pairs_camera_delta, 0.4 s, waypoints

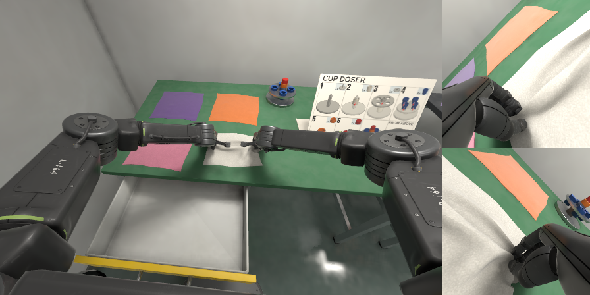R 149 6 750, 0 64 77, 8 -77 63, 0, tips 15 42 100, 19 52 106, 3 48 104, -11 43 102, -23 45 92. L -34 -1 757, 0 64 77, -8 77 -63, 8, tips 13 -35 104, 17 -50 106, 3 -62 105, -11 -50 102, -23 -51 92. Base. Head 5 50. Camera 1444, 0 -64 -77

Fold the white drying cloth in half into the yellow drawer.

R: position x=+0 y=+0 z=+1 thumb thumb_x=+3 thumb_y=+25 thumb_z=-18 index index_x=-2 index_y=-26 index_z=-12 middle middle_x=+2 middle_y=-9 middle_z=-5 ring ring_x=+0 ring_y=+0 ring_z=+0 little little_x=+0 little_y=+0 little_z=+0 | L: position x=+1 y=+3 z=+1 rotation rx=-0.1 ry=+0.0 rz=+0.0 grip=-8 thumb thumb_x=+3 thumb_y=-18 thumb_z=-9 index index_x=-1 index_y=+15 index_z=-5 middle middle_x=+0 middle_y=+5 middle_z=-1 ring ring_x=+0 ring_y=-1 ring_z=+0 little little_x=+0 little_y=-1 little_z=+0
